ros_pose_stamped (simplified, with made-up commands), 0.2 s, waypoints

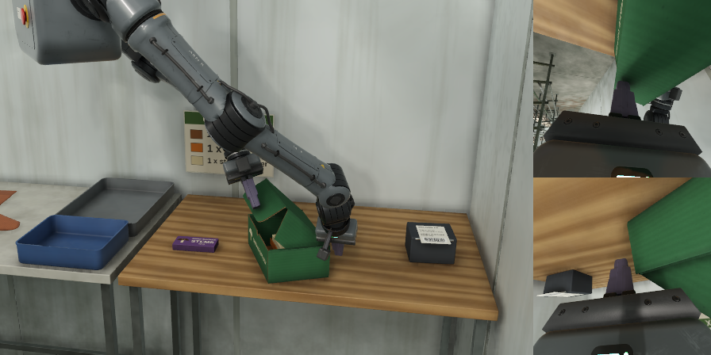R 573 -272 73, 42 44 -79, -73 69 0, 0. L 398 -145 186, 5 -61 -79, 93 -26 26, 0. Base. Camera -300 -1473 766, 46 83 -32, 88 -48 1
right_pose: {position: {x: 0.5730, y: -0.2722, z: 0.0730}, orientation: {x: -0.374, y: 0.869, z: 0.127, w: 0.297}}
right_gripper: {position: 0.0000}
left_pose: {position: {x: 0.3977, y: -0.1449, z: 0.1856}, orientation: {x: 0.778, y: 0.538, z: -0.163, w: 0.279}}
left_gripper: {position: 0.0000}
base: {forward: 0.0000, left: 0.0000, turn_left: 0.000}

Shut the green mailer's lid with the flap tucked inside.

right_pose: {position: {x: 0.5648, y: -0.2681, z: 0.0730}, orientation: {x: -0.373, y: 0.869, z: 0.127, w: 0.298}}
left_pose: {position: {x: 0.3989, y: -0.1456, z: 0.1836}, orientation: {x: 0.778, y: 0.538, z: -0.163, w: 0.279}}
base: {forward: -0.0001, left: 0.0000, turn_left: 0.000}
